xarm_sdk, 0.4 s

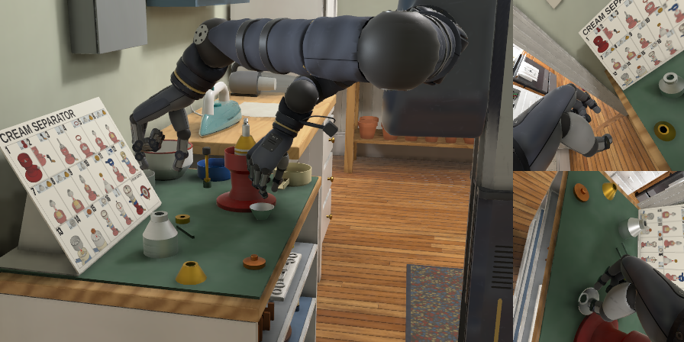R 383 -33 84, 10 -36 -93, 56 79 -25, 7, tips 15 31 124, 16 62 125, 6 43 75, -10 41 66, -21 39 59. L 498 361 247, 0 0 -100, -100 3 0, 26, tips 15 -19 124, 15 -76 126, 6 -43 74, -10 -40 66, -22 -39 60. Base. Camera 156 1319 517, 18 -95 -27, -98 -19 0
right.set_servo_cartesian([382.8, -33.2, 84.1, -164.9, 16.5, 149.3])
right.set_gripper_position(61)
right.move_thumb(14.9, 30.9, 124.3)
right.move_index(15.7, 62.3, 125.2)
right.move_middle(5.8, 43.3, 74.6)
right.move_ring(-10.0, 40.7, 65.8)
right.move_little(-21.5, 38.6, 59.3)
left.set_servo_cartesian([497.7, 360.6, 247.4, -179.9, -0.1, -91.8])
left.set_gripper_position(227)
left.move_thumb(15.4, -18.8, 124.0)
left.move_index(14.7, -75.5, 125.7)
left.move_middle(6.3, -43.3, 74.3)
left.move_ring(-9.8, -40.1, 65.9)
left.move_little(-21.6, -39.2, 59.8)
base.move(0.0, 0.0, 0.0)

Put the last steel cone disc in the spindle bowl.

right.set_servo_cartesian([378.4, -49.4, 80.6, -179.9, 13.6, 136.5])
right.set_gripper_position(63)
right.move_thumb(15.1, 30.8, 124.3)
right.move_index(15.5, 62.9, 125.3)
right.move_middle(5.7, 43.2, 74.5)
right.move_ring(-10.0, 40.6, 65.9)
right.move_little(-20.8, 38.9, 58.7)
left.set_servo_cartesian([497.6, 360.9, 247.5, -179.8, -0.1, -91.8])
left.set_gripper_position(224)
left.move_thumb(15.5, -18.7, 124.0)
left.move_index(14.5, -75.5, 125.7)
left.move_middle(6.3, -43.5, 74.6)
left.move_ring(-9.8, -40.1, 66.0)
left.move_little(-21.4, -39.2, 59.9)
base.move(-0.1, 0.0, 0.0)
